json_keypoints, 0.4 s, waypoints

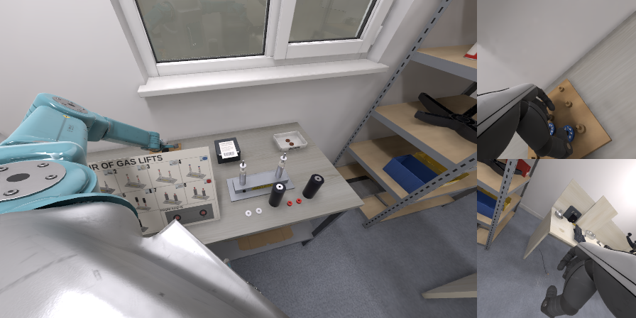R 503 -379 281, 0 0 -100, 41 -91 0, 22, tips 16 21 106, 17 72 108, 6 44 74. L 370 680 27, -1 1 -100, -57 -82 0, 25, tips 16 -19 106, 16 -75 107, 6 -43 74. Base. Head 36 48. Camera 123 46 638, 54 39 -74, 59 -81 0
{"right": {"points": [503.3, -378.9, 400.6, 494.9, -359.7, 280.6, 512.0, -398.1, 280.6], "thumb": [16.3, 20.9, 106.3], "index": [16.8, 72.4, 107.8], "middle": [6.4, 43.6, 74.2]}, "left": {"points": [371.2, 679.2, 147.2, 357.7, 661.5, 27.2, 383.1, 698.3, 27.3], "thumb": [16.3, -19.3, 106.4], "index": [16.5, -74.6, 107.3], "middle": [6.3, -43.4, 74.5]}, "base": [0.0, 0.0, 0.000], "head": [0.627, 0.837]}

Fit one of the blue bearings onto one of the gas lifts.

{"right": {"points": [503.3, -379.1, 401.0, 494.6, -359.8, 281.1, 511.6, -398.2, 281.0], "thumb": [16.2, 20.9, 106.3], "index": [16.9, 72.5, 107.7], "middle": [6.4, 43.6, 74.3]}, "left": {"points": [356.0, 666.9, 147.2, 344.9, 647.3, 27.2, 366.4, 686.3, 27.1], "thumb": [16.5, -19.7, 106.8], "index": [15.8, -74.4, 107.0], "middle": [6.3, -43.3, 74.6]}, "base": [0.0, -0.1, 0.000], "head": [0.626, 0.836]}
